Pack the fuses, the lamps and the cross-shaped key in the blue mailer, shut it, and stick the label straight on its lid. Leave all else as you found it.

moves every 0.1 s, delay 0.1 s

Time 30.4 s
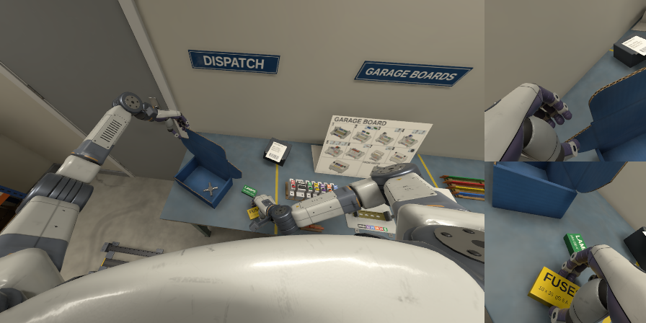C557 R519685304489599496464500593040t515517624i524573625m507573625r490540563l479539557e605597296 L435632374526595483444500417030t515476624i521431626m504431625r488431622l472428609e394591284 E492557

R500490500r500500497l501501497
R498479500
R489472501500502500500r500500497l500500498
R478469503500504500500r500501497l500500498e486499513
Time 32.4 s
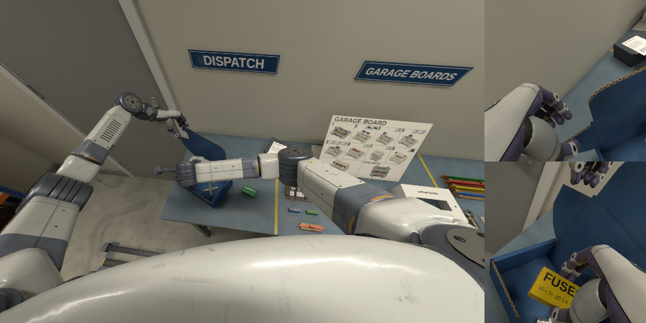C557 R449657338489599499502501600040t515517624i523572625m507572625r490542556l478542551e540599312 L436632374526595483444500417030t515476624i521431626m504431625r488431622l472428609e394591284 E492557

R488517513
hold
R501501501
R501500500501500500500
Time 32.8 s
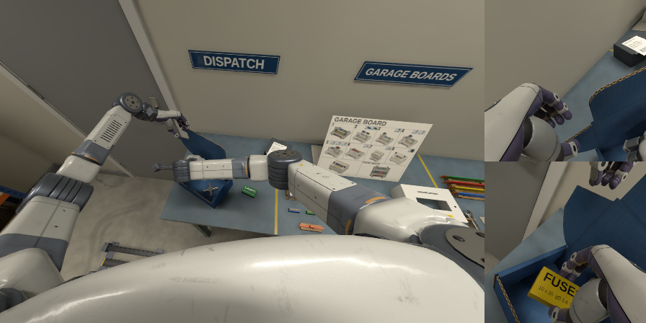C557 R445663343488599500502500600040t515517624i523572625m507572625r490542556l478542551e532599310 L436632374526595483444500417030t515476624i521431626m504431625r488431622l472428609e394591284 E492557

hold
R499509500
R499525501
R500538501
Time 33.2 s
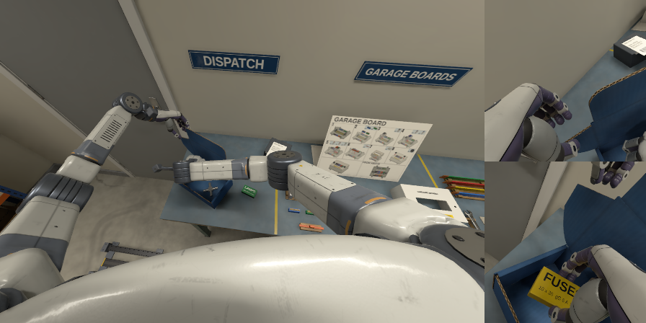C557 R444665343488599500502500600040t515517624i523572625m507572625r490542556l478542551e532600309 L435632374526595483444500417030t515476624i521431626m504431625r488431622l472428609e394591284 E492557

R501541501
R500535500
R500527500
R500519500e494510488
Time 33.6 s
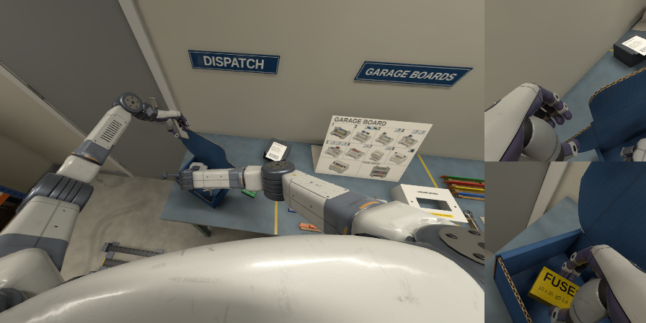C557 R444681343488599500502500600040t515517624i523572625m507572625r490542556l478542551e527605302 L435632374526595483444500417030t515476624i521431626m504431625r488431622l472428609e394591284 E492557

R500512500
R501506500
R500502500
hold
